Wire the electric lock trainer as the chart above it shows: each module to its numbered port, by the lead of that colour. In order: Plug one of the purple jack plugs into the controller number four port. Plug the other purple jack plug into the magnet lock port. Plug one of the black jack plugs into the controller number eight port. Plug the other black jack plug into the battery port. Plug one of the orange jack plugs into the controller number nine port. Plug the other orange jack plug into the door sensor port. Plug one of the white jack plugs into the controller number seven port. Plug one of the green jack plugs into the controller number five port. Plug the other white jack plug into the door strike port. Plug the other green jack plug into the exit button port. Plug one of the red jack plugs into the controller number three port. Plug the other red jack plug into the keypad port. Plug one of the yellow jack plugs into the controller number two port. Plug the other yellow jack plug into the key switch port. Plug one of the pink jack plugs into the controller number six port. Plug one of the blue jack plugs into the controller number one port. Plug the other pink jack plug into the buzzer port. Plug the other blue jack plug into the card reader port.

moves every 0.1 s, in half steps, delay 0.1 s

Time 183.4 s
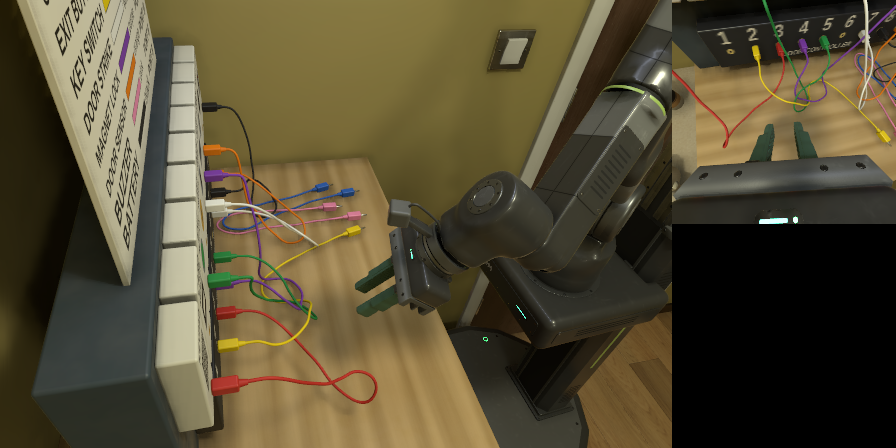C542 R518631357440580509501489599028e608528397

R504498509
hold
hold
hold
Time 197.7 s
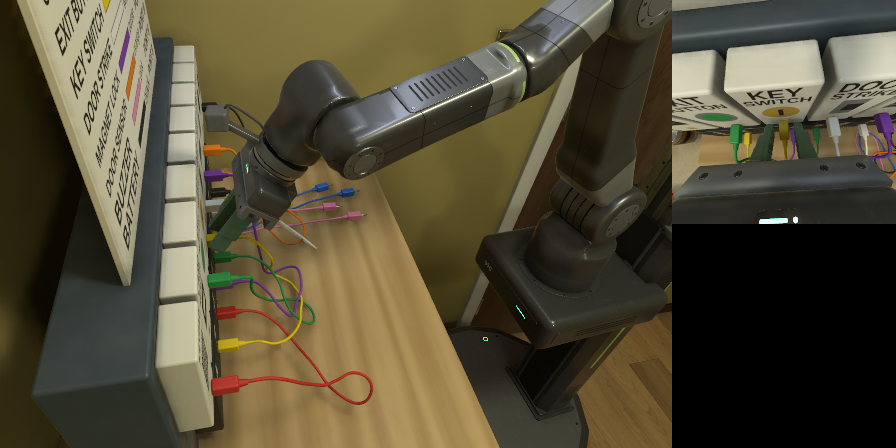C542 R467614364443581486477500597028e584536397

hold
R503494500
R507490503500502500500
R524478512500510500500
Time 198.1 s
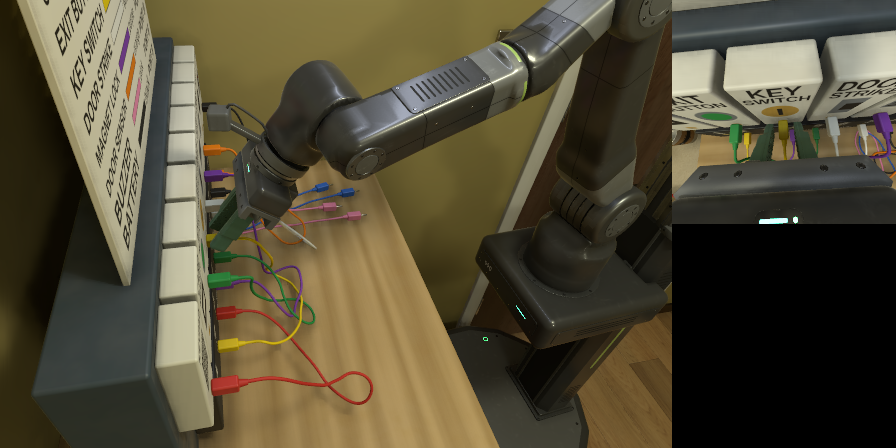C542 R467613364443581486477500597028e584536397

R542472524499522498500
R558474539499540498500
R566486551500558497500
R569498559500568497500
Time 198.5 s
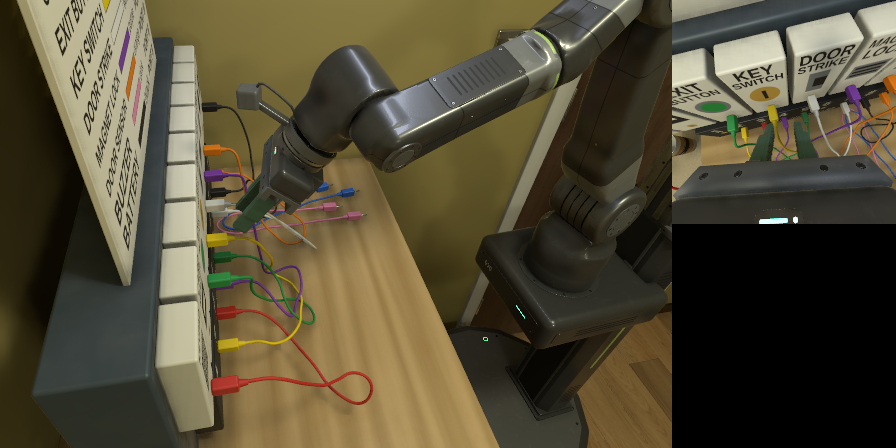C542 R478608372442582502505501600028e594531400

R566506561502574499500
R562508562502576499500
R556510561500578497500
R550510560499578498500
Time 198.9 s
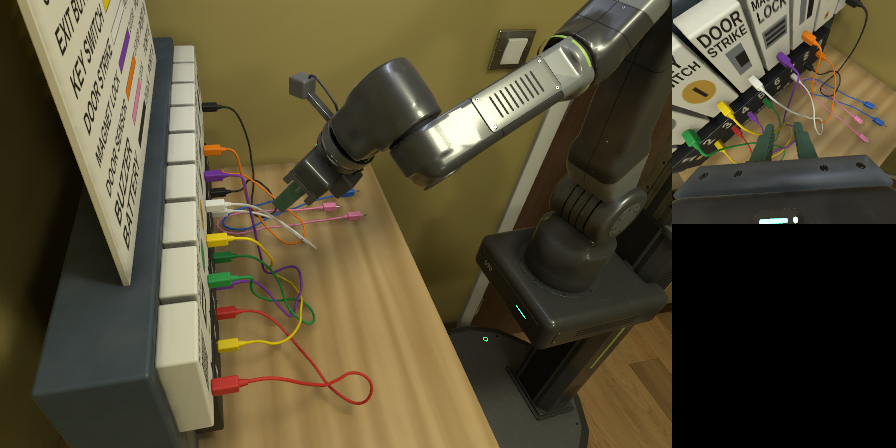C542 R490609383451582529551500586028e597530401

R547512558499578498500
R544512557498580497500
R540510555498580497500
R537510555500580497500
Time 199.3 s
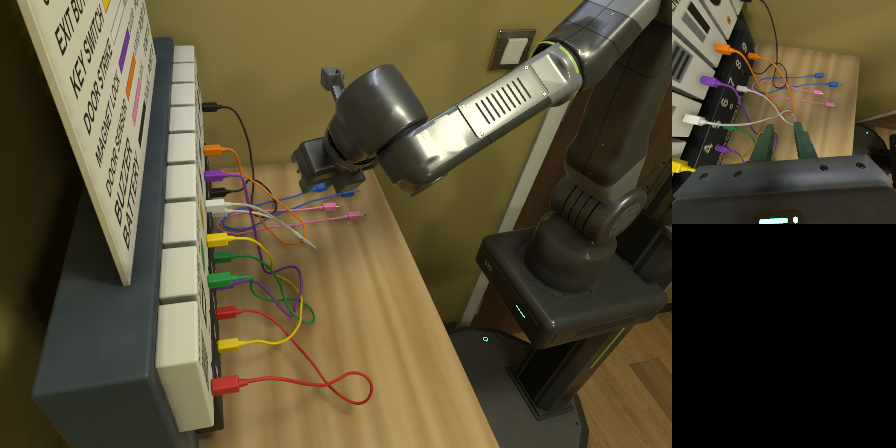C542 R500612397479583551593501537028e593532399

R535512556500580497500
R531512554499580498500
R529510553497580500500
R525510556497580500500
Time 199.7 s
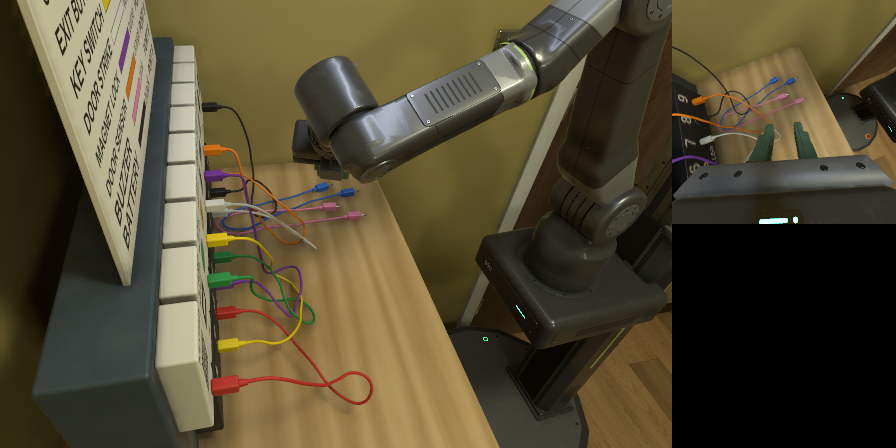C542 R507615408512584553598500478028e584535400

R521510556497580500500
R515512555498578501500
R511516553500578500500
R510534552500576500500
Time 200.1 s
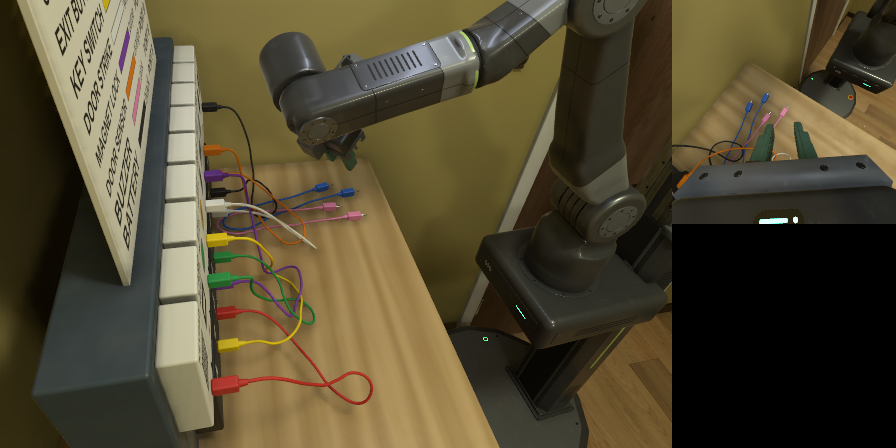C542 R510618420539585536569500427028e575539406

R508558549498568501500
R510588535498546501500
R513608518500524500500
R512602506
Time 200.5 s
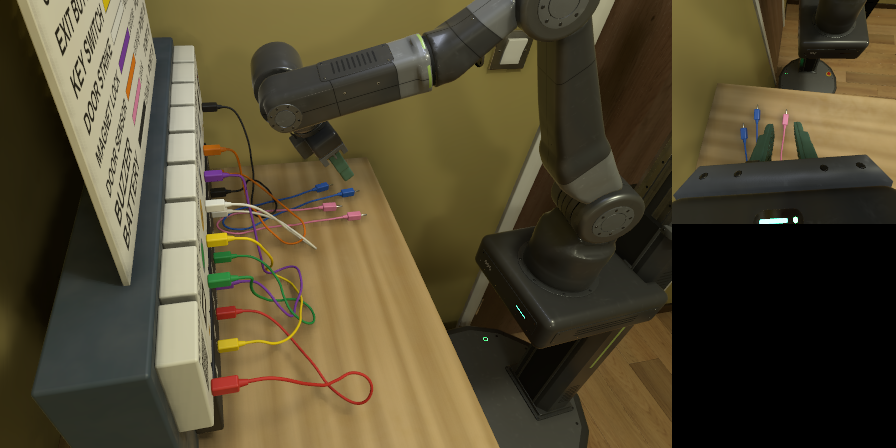C542 R512635428549585520538499408028e566544411

R508578501
R507548500
R504526499
R502510499
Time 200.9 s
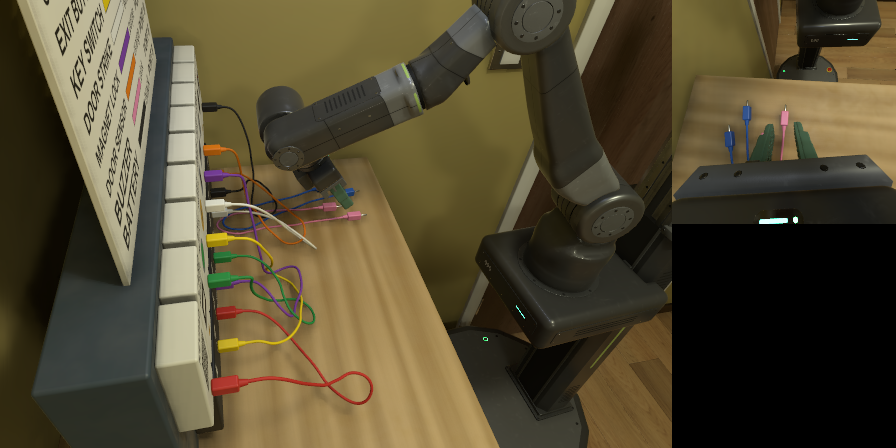C542 R513648428549585520538500407028e561547411

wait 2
R503498500
hold
R507506503
R512514503
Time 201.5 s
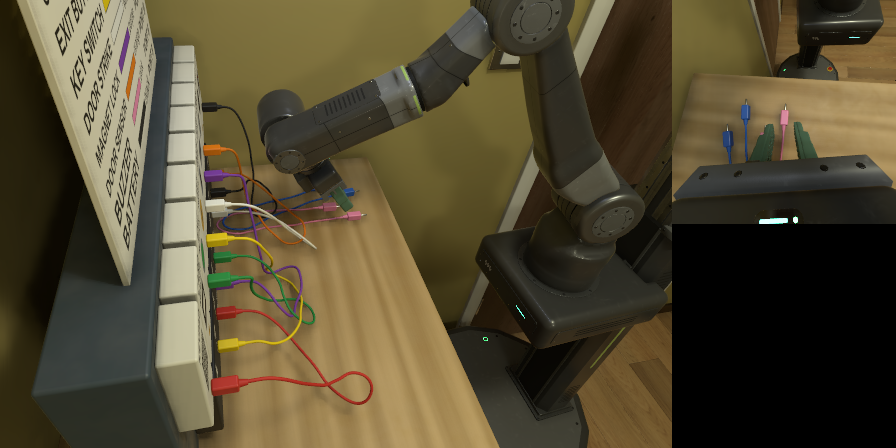C542 R513648428549585520538500408028e561547411

R518526504500502500500
R522532506
R523532508500502500500
R519526506
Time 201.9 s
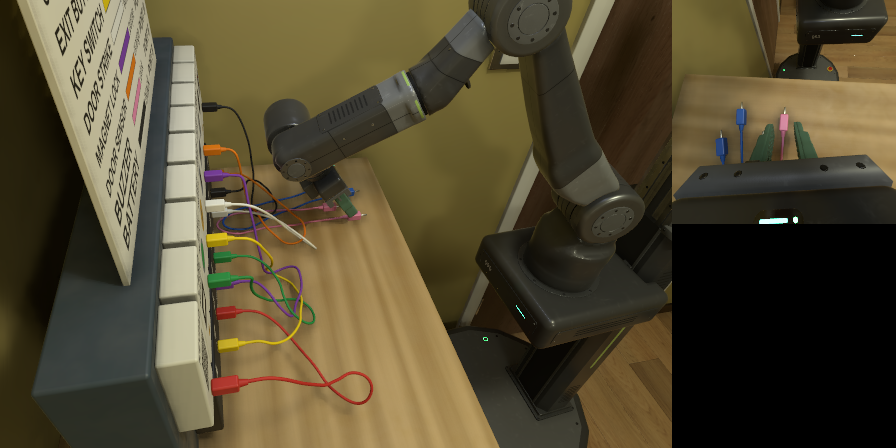C542 R516654429549585519537500407028e561548411

R512516503
R508508501
hold
R503500500
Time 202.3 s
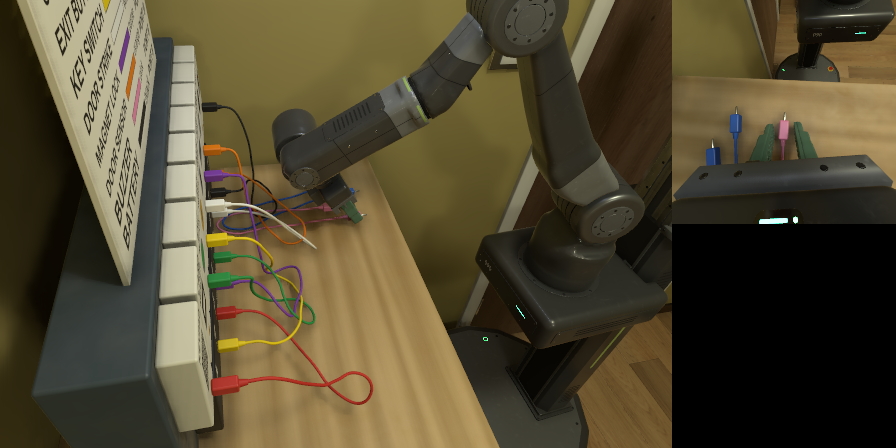C542 R519658430549585519537500407028e560548411

hold
hold
R502498499500500500472
hold
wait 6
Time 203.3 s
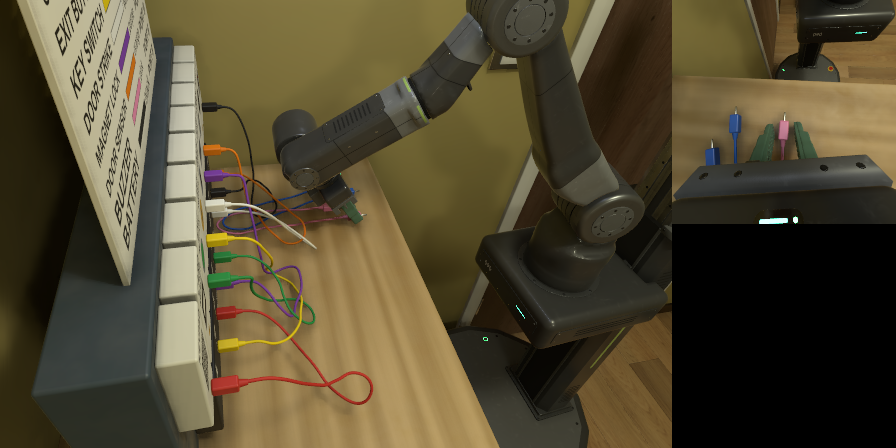C542 R519658430549585519537499407013e560548411

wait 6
R502500499
hold
hold
R502490499
R502474499
R500444500
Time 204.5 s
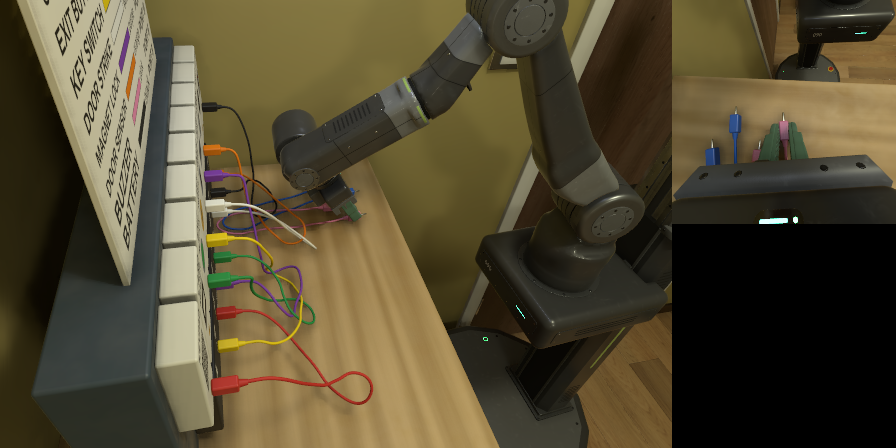C542 R519657430550585519537500407013e560548411

R497414500
R496390498
R495380496502496499500
R494388492500474497500
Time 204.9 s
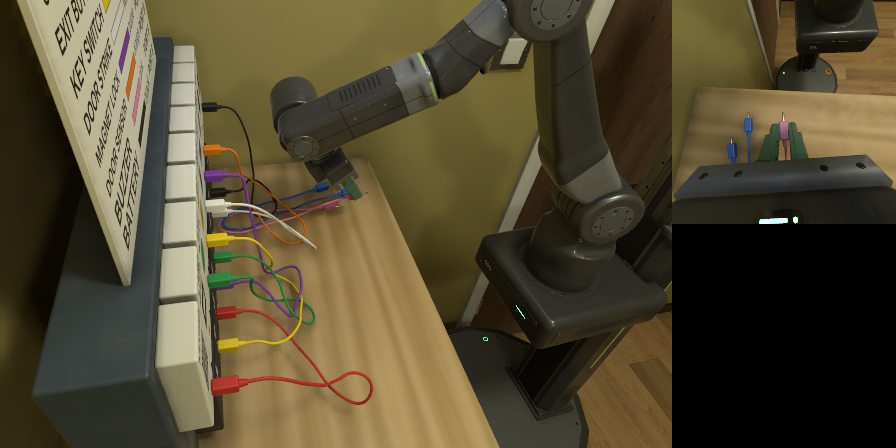C542 R518640430549585519537500407013e568542412

R495408486499450498500
R499446481499434498500
R502482479498424497500
R499504478498420497500
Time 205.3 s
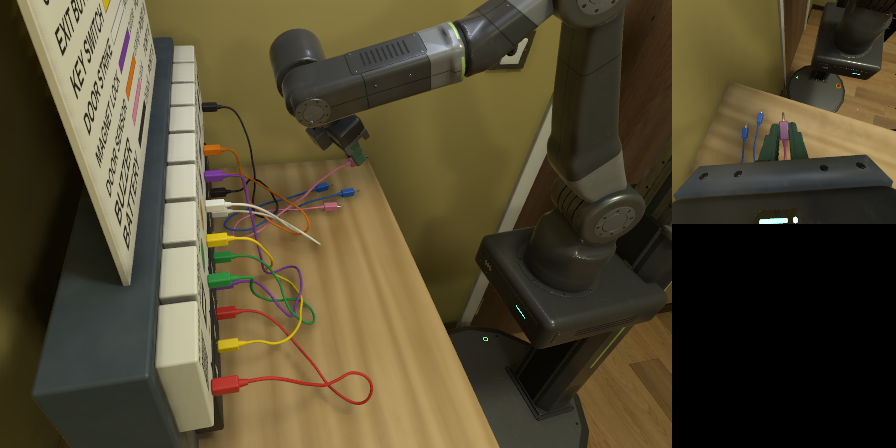C542 R517622427541585533564499423013e578537409

R496510478499420498500
R492512479499420498500
R486512478499420498500
R481512477500420497500
